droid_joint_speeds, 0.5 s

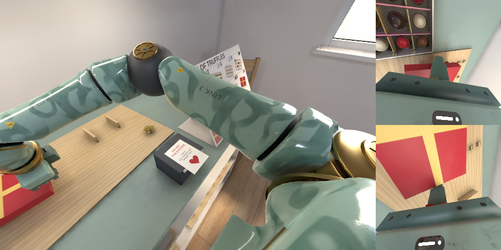R joints 117 -1 -111 77 -121 80 149, 613 46 869, 41 0 -91, 91 0 41, 0. L joints 93 49 -77 103 94 -98 -6, 616 246 872, 41 1 -91, 91 0 41, 0. Torso joints 201. Base. Head -46 42. Camera 188 -60 1240, 51 -54 -67, -72 -69 0

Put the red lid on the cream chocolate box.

[0.00, 0.00, 0.00, -0.01, 0.00, 0.00, -0.01, 1.00, 0.00, 0.00, 0.00, -0.01, 0.00, 0.00, -0.01, 1.00, 0.000, -0.022, 0.032, 0.092, 0.00, 0.00]
